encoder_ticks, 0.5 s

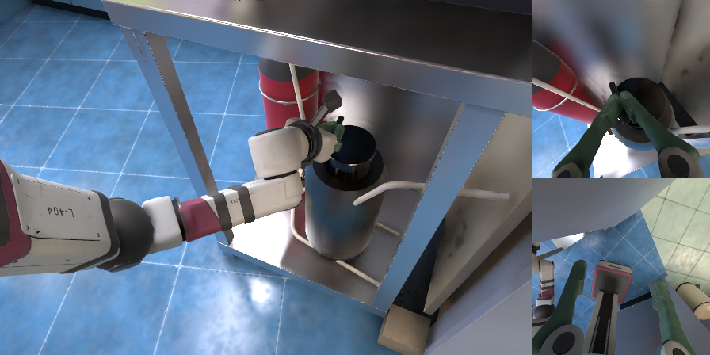R joints 104 3 14 -158 112 -157, 543 24 901, 0 0 -100, 0 -100 0, 100. L joints 6 21 73 -22 -35 -125, 504 476 547, 71 45 -55, 54 -84 0, 0. Torso joints 519. Camera 264 43 1085, 13 57 -81, 94 -33 -9
3233,2080,2204,247,3318,265,100,2112,2286,2882,1794,1655,622,0,519

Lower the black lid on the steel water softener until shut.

3267,2080,2127,250,3276,249,100,2116,2283,2849,1772,1677,645,1,518
